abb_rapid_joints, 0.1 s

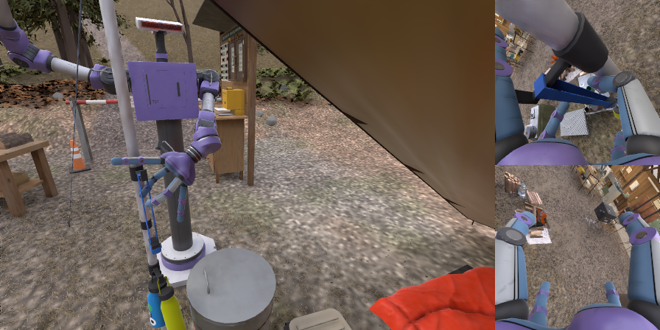R joints 40 109 107 -146 105 -70, 466 -697 1536, 62 -63 -47, -73 -68 -4, 195, tips 0 -110 179, 109 0 179, 0 109 179, -109 0 179. L joints 45 -15 55 66 -87 46, 784 -118 989, 28 -80 -54, -96 -28 -8, 59, tips 0 39 178, 146 0 157, 0 -39 179, -146 0 158. Camera 1481 -53 1345, -87 34 -36, 36 93 1
T_ROB_R: MoveAbsJ [40.4,108.9,107.5,-146.2,105.2,-70.4], vmax, fine, tool0;
T_ROB_R: g_MoveTo 195.4;
T_ROB_R: Set_thumb [0.0,-109.6,178.9];
T_ROB_R: Set_index [109.4,0.0,179.0];
T_ROB_R: Set_middle [0.0,109.4,179.0];
T_ROB_R: Set_ring [-109.4,0.0,179.0];
T_ROB_L: MoveAbsJ [45.4,-15.1,55.0,65.8,-87.5,45.8], vmax, fine, tool0;
T_ROB_L: g_MoveTo 59.3;
T_ROB_L: Set_thumb [0.0,39.5,178.5];
T_ROB_L: Set_index [146.0,0.0,157.4];
T_ROB_L: Set_middle [-0.4,-39.5,178.8];
T_ROB_L: Set_ring [-145.8,0.0,157.8];

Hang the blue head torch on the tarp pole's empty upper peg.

T_ROB_R: MoveAbsJ [40.3,109.0,107.5,-146.1,105.2,-70.3], vmax, fine, tool0;
T_ROB_L: MoveAbsJ [44.3,-14.5,57.4,66.6,-89.2,47.0], vmax, fine, tool0;
T_ROB_L: g_MoveTo 61.3;
T_ROB_L: Set_thumb [0.0,41.3,178.8];
T_ROB_L: Set_index [145.6,0.0,157.2];
T_ROB_L: Set_middle [-0.4,-39.6,178.7];
T_ROB_L: Set_ring [-145.8,0.0,157.9];
